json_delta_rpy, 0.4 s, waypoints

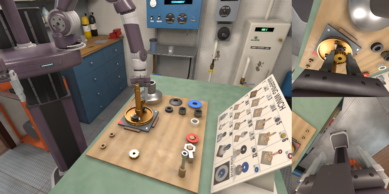R 344 -67 292, 0 0 -100, 0 -100 0, 94. L 295 426 97, 23 -11 -97, 44 90 0, 37. Base. Camera 910 112 548, -74 41 -53, 50 87 -3

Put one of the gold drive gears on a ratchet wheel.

{"right": {"position": {"x": 0.2, "y": -0.6, "z": -0.1}, "rotation": {"roll": 0.1, "pitch": -0.1, "yaw": 0.0}}, "left": {"position": {"x": 0.6, "y": -0.5, "z": -10.4}, "rotation": {"roll": 0.2, "pitch": -0.1, "yaw": 0.0}, "grip": 0.28}, "base": {"forward": -0.4, "left": 0.5, "turn_left": -0.1}}
